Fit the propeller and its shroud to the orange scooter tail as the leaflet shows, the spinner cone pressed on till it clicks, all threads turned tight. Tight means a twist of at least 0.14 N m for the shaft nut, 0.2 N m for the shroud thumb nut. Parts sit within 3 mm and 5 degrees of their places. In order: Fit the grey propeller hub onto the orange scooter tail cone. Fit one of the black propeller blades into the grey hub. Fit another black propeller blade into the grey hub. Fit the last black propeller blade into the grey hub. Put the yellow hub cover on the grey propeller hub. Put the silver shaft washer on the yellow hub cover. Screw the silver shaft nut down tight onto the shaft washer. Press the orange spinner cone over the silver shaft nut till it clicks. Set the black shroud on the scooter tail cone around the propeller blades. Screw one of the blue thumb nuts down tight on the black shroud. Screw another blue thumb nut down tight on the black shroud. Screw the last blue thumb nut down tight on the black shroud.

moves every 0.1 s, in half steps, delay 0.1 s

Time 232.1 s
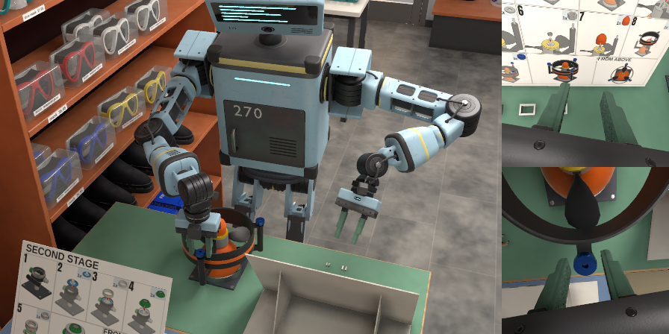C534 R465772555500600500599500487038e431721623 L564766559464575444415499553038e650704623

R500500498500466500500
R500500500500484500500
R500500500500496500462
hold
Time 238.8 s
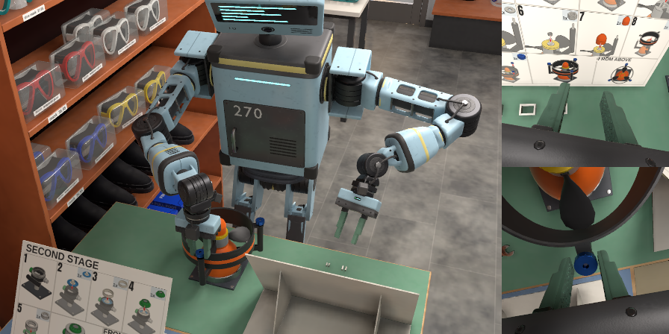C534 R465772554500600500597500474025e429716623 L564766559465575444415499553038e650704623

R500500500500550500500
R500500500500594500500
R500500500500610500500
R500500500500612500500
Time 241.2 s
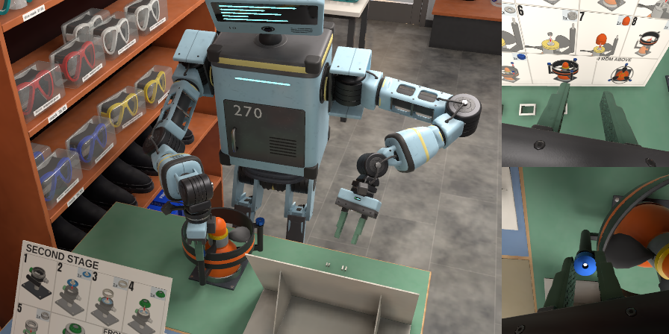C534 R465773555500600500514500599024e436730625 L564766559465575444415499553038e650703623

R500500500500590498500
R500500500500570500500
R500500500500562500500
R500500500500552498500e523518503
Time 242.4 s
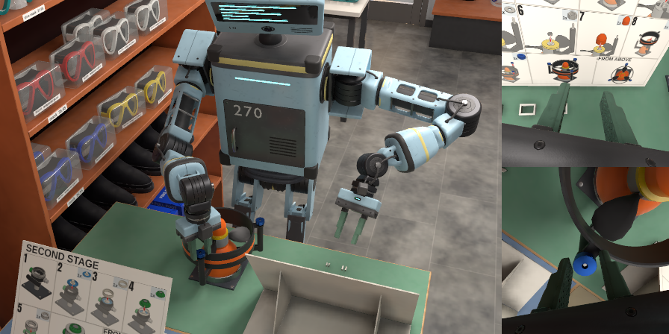C534 R465773555500600500577500564033e441734626 L564766559465575444415499553038e650703623

R498500500500386500500
R500500500500384500500
R500500500500386500500
R500500500500386500500
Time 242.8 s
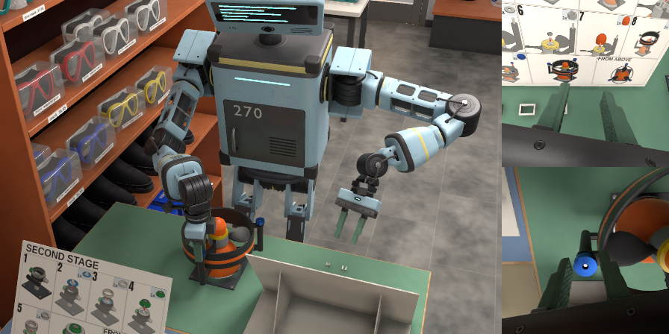C534 R465773555500600500501500600033e436730625 L564766559465575444415499553038e650703623

R500498500500384500500
R500498500498384500500
R500500500498384500500
R500500500500386500500e494492499
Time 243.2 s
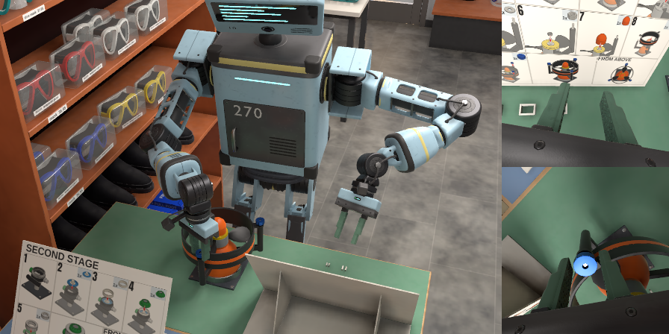C534 R465773555500600500423500564033e433726624 L564766559465575444415499553038e650703623

R500500500500386500500
R500500500500384500500
R500498500500384500500
R500500500500386500500
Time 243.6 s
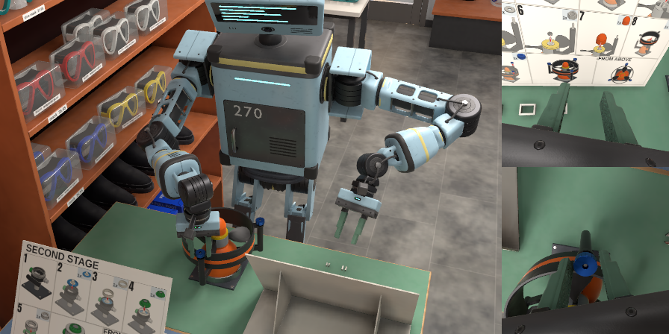C534 R465773555500600500402500482033e432723624 L564766559465575444415499553038e650704623

R500500500498386500500
R500500500498384500500
R500500500500384500500
R500498498500384500500
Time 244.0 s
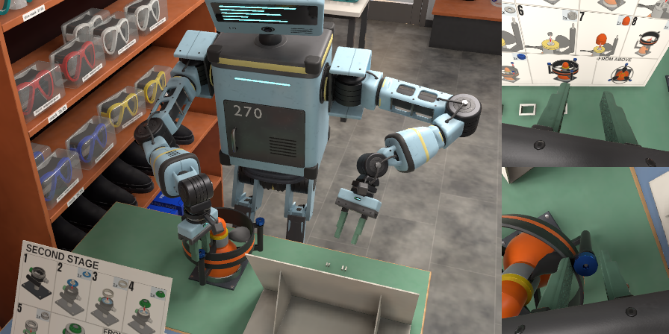C534 R465773555500600500452500413033e430720623 L564766559465575444415499553038e650704623

R500500500500384500500
R500500500500386500500e498496500
R500500500500384500500
R500500500500384500500
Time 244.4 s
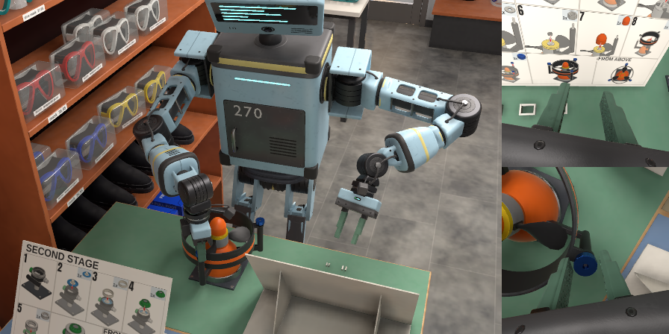C534 R465773555500600500537500407033e430718623 L564766559465575444415499553038e650704623

R500498500498386500500
R498500500498386500500
R500500500500394500467
R500500500500438502500
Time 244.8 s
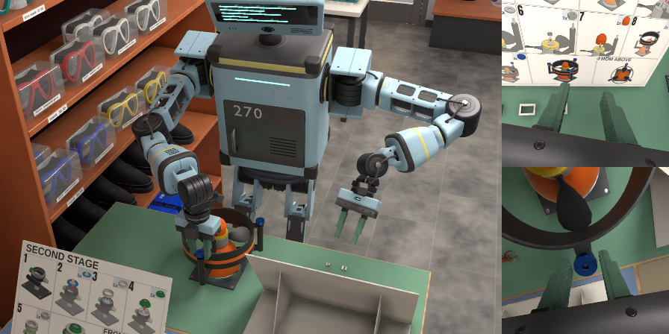C534 R465773555500600500595500469033e429716623 L564766559464575444415499553038e650704623

R502500500500490500500
R500500500500548500500
R500500500500592500500
R500500500500610500500e504514501
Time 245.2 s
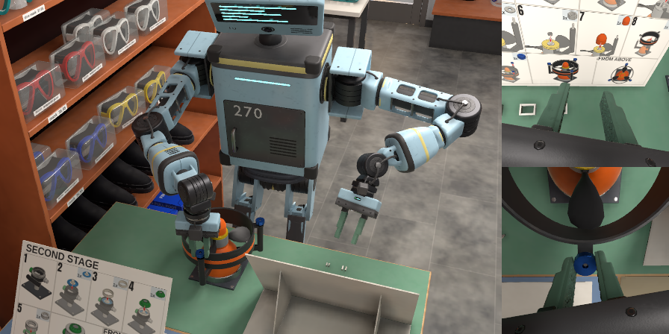C534 R465773555500600500598500480024e429716622 L564766559465575444415499553038e650704623

R500500500500614500500
R500500500500614498500
R500500500502612498500
R500500500500612498500
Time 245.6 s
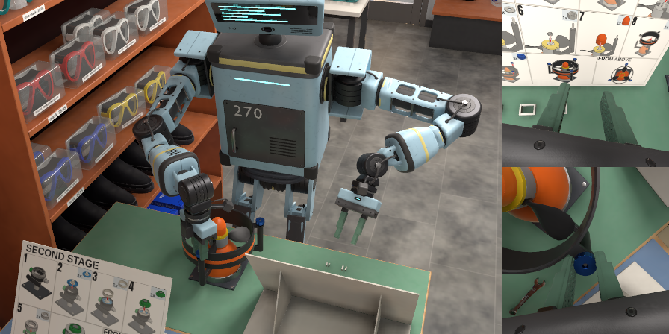C534 R465773555500600500550500413024e430718623 L564766559465575444415499553038e650704623

R500502500500612500500
R500502500500614500500
R500502500500614500500
R500502500500612500500e506518503
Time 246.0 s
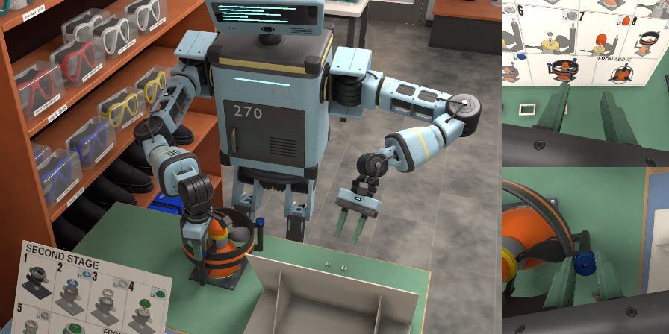C534 R465773555500600500466500406024e430720623 L564766559465575444415499553038e650704623

R500502500500612498500
R500502500500614498500
R500502500502614498500
R500502500502612498500
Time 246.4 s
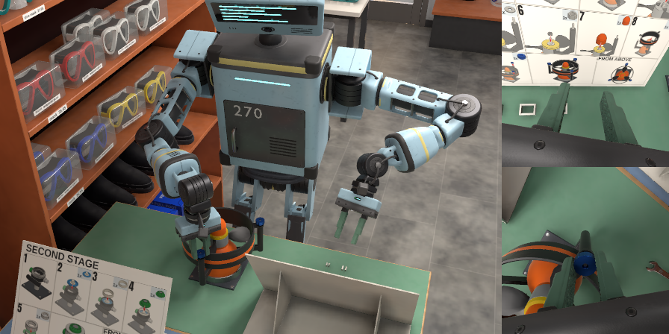C534 R465773555500600500407500464024e431723624 L564766559465575444415499553038e650704623

R500502500500612500500
R500502500500612500500
R500502500500614498500e513518504
R500502500500612498500
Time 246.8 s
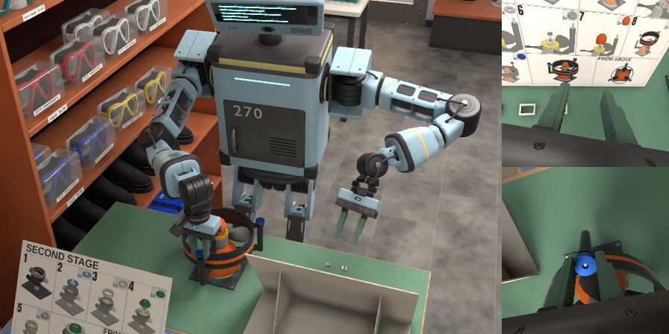C534 R465773555500600500412500547024e433725624 L564766559465575444415499553038e650704623

R500502500500612498500
R500502500500612498500
R500502500500614498500
R500502500500614500500e514520502
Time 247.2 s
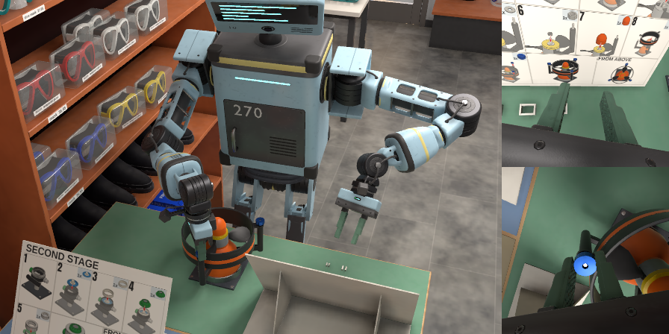C534 R465773555500600500478500598024e435728625 L564766559465575444415499553038e650703623

R500502500500612500500
R500502500500612500500
R500502500500604498500
R500502500500564498500
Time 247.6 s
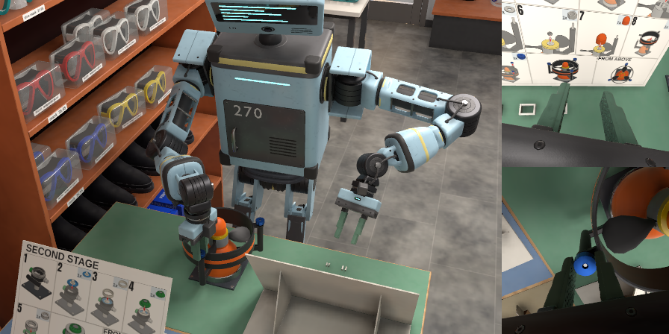C534 R465773555500600500560500580024e438732625 L564766559465575444415499553038e650704623

R500502500500522500500
hold
hold
R500502500500496500510
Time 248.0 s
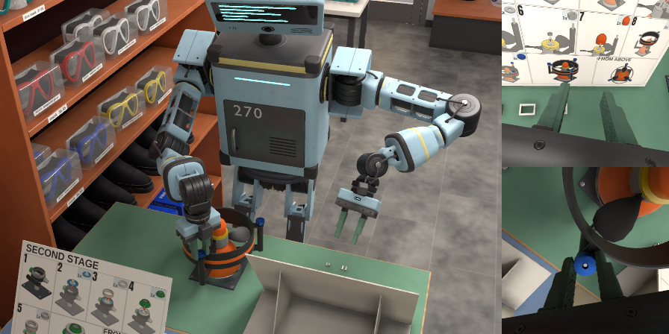C534 R465773555500600500581500559024e439733625 L564766559465575444415499553038e650703623

R500502500500484500509
R500500500500446500500
R500498500500406500500
R500498500500390500500
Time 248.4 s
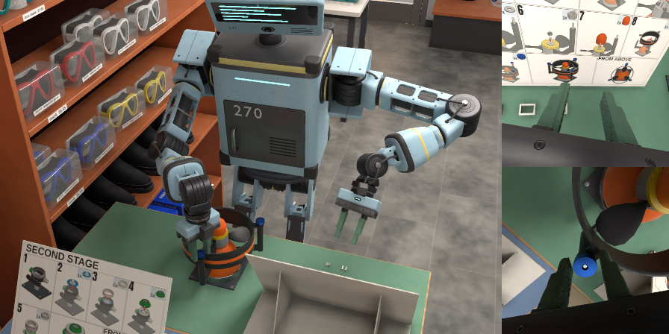C534 R465773555500600500568500573033e438733625 L564766559465575444415499553038e650704623

R498500500500388500500
R500500498500386500500e490490497
R500500500500386500500
R500500500500386500500
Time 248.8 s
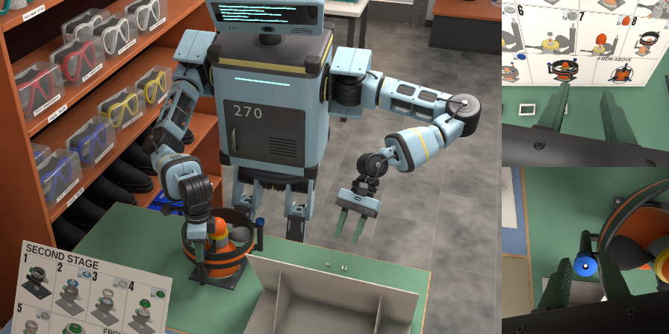C534 R465773554500600500489500599033e436729625 L564766559465575444415499553038e650704623

R500498500498388500500
R500502500498388500500
R500500500500386500500
R500498500500386500500
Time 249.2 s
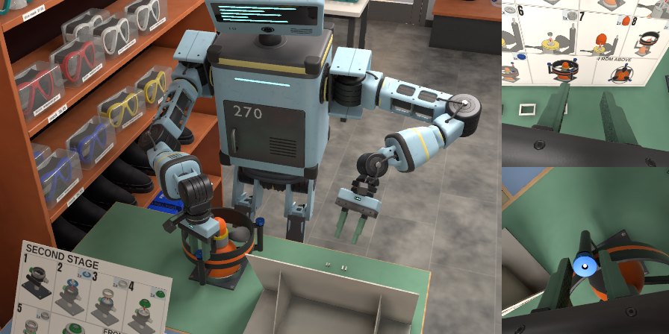C534 R465773555500600500417500556033e433726624 L564766559465575444415499553038e650704623

R500500500500386500500
R500500500500386500500
R500500500500386500500e498492500
R500500500498386500500
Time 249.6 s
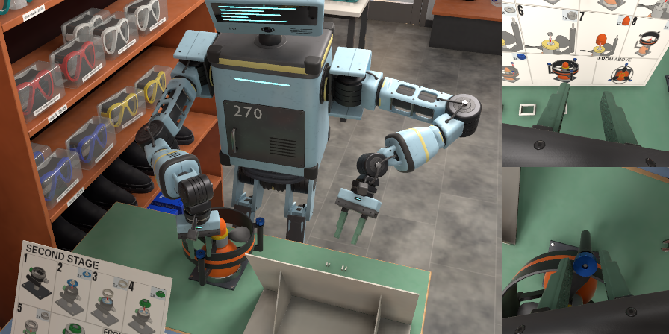C534 R465773555500600501404500473033e431723623 L564766559465575444415499553038e650704623

R502502500498388500500
R500500500500388500500
R500498500500386500500
R498500500500386500500
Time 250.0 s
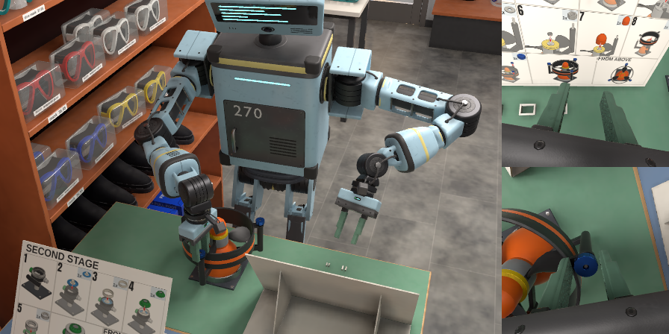C534 R465773555500600500458500409033e430720623 L564766559465575444415499553038e650704623

R498500500500386500500
R500500500500386500500
R500500500498386500500
R500500500500388500500
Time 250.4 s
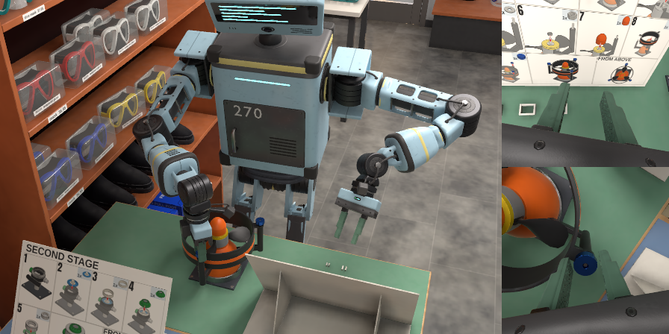C534 R465773555500600500543500410033e429718623 L564766559465575444415499553038e650704623

R500500500500388502500
R502500500500386500500e502498500
R500500500500394500467
R500500500500438500500
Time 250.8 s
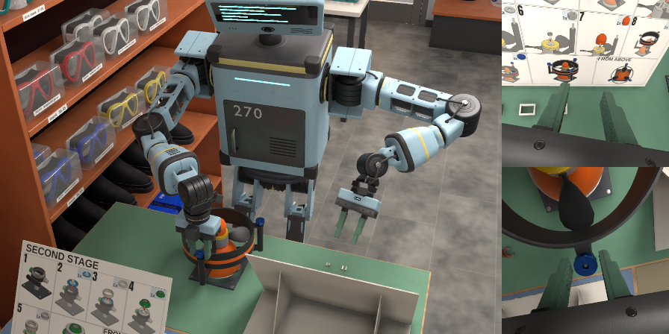C534 R465773555500600500597500474033e429716623 L564766559465575444415499553038e650704623

R500500500500492500500
R500500500500550500500
R500500500500594500500
R500500500500610500500
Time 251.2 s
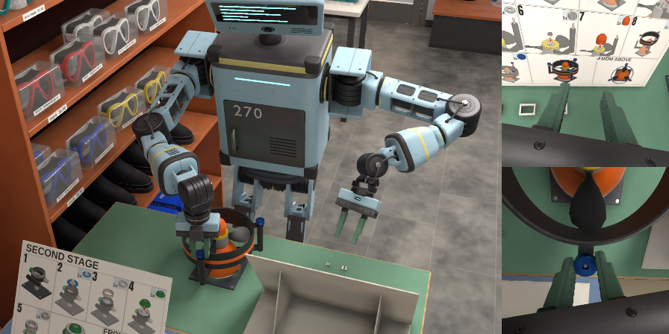C534 R465773555500600500599500485025e429716623 L564766559465575444415499553038e650704623

R500500500500612500500
R500500500500612500500
R500500500500612500500
R500500500500614498500e504514501
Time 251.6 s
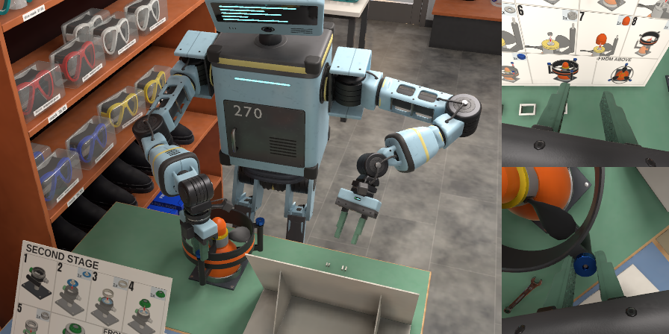C534 R465773555500600500554500416025e429717623 L564766559465575444415499553038e650704623

R500500500500614498500
R500500500500612498500
R500500500500612498500
R500500500502612498500
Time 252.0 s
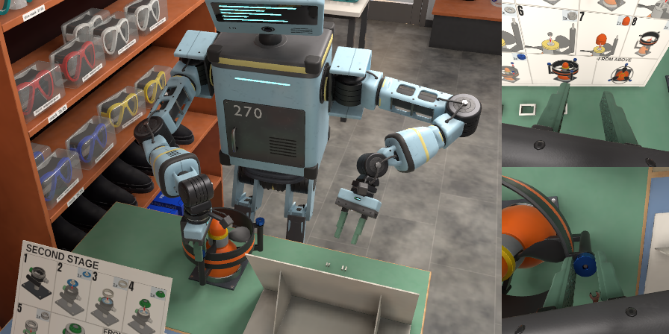C534 R465773555500600500471500404025e430720623 L564766559465575444415499553038e650703623

R500500500502614498500e506516501
R500500500500614500500
R500500500500612500500
R500500500502612498500
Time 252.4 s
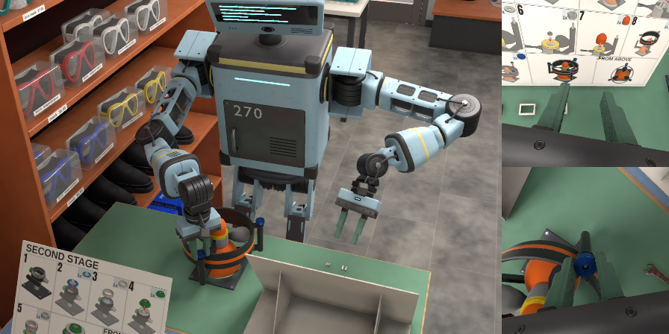C534 R465773554500600500408500460025e431723624 L564766559465575444415499553038e650704623

R500500500502612498500
R500500500500612498500
R500500500500614498500e511518505
R500500500500614498500
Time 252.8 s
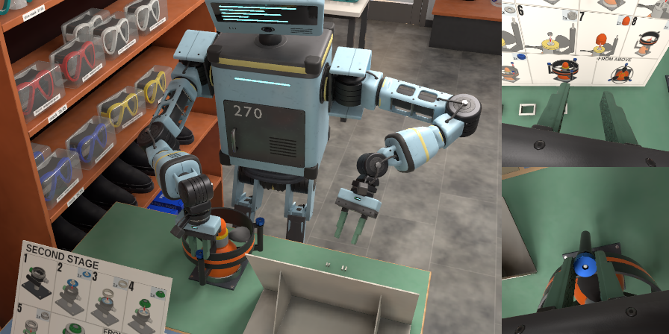C534 R465773554500600500410500543025e433725624 L564766559465575444415499553038e650704623

R500500500500612498500
R500500500500612498500
R500500500500612498500
R500500500500612498500
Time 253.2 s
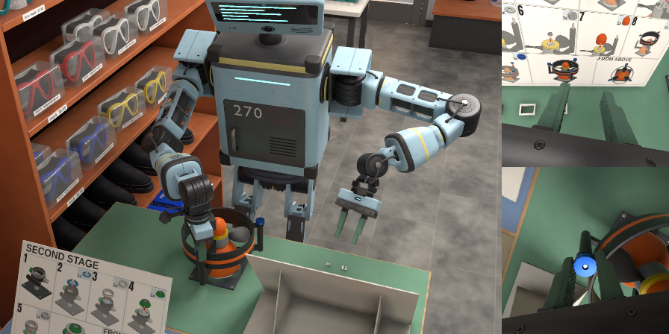C534 R465773555500600500474500597025e435728625 L564766559465575444415499553038e650703623

R500500500500614500500e514520502
R500500500500614500500
R500500500500604498500
R500500500500564500500
